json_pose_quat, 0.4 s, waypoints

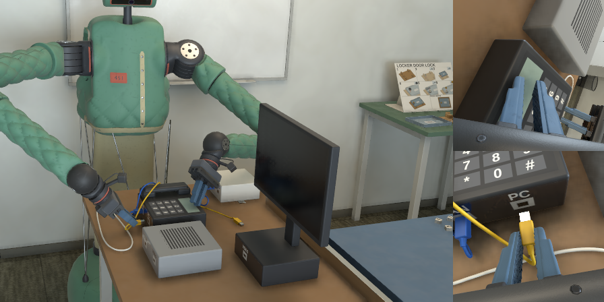R 815 -60 40, -7 69 -72, 99 11 0, 15. L 794 142 85, 59 -43 -69, 30 -67 68, 12. Base. Camera 2467 -237 828, -91 26 -32, 25 97 5
{"right": {"position": [0.815, -0.060, 0.040], "rotation": [0.279, -0.619, -0.690, -0.251], "gripper": 0.015}, "left": {"position": [0.794, 0.142, 0.085], "rotation": [0.312, 0.882, 0.257, 0.242], "gripper": 0.012}, "base": [0.000, 0.000, 0.000]}

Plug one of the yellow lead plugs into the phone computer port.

{"right": {"position": [0.815, -0.052, 0.040], "rotation": [0.278, -0.621, -0.690, -0.247], "gripper": 0.000}, "left": {"position": [0.794, 0.141, 0.079], "rotation": [0.309, 0.884, 0.258, 0.239], "gripper": 0.014}}
